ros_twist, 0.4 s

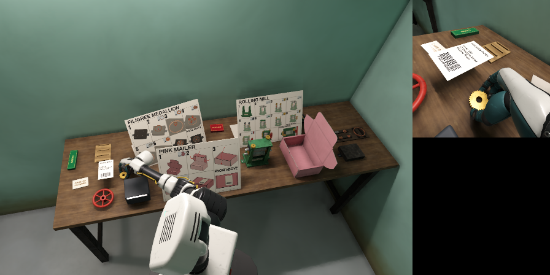R 562 -450 15, 21 37 -91, 87 -50 0, 23, tips 15 20 125, 15 73 126, 7 43 74, -10 41 66, -21 39 59. Base. Camera -69 176 1319, 17 -61 -77, -95 -30 3

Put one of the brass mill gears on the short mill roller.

twist: {linear: {x: 0.001, y: -0.001, z: 0.060}, angular: {x: -0.01, y: 0.01, z: 0.00}}
gripper: {position: 0.007}
thumb: {thumb_x: 0.001, thumb_y: 0.022, thumb_z: -0.005}
index: {index_x: 0.002, index_y: -0.021, index_z: -0.004}
middle: {middle_x: 0.002, middle_y: 0.000, middle_z: -0.012}
ring: {ring_x: 0.000, ring_y: 0.000, ring_z: -0.012}
little: {little_x: 0.001, little_y: 0.001, little_z: -0.008}
cmd_vel: {linear: {x: 0.000, y: 0.000}, angular: {z: 0.000}}
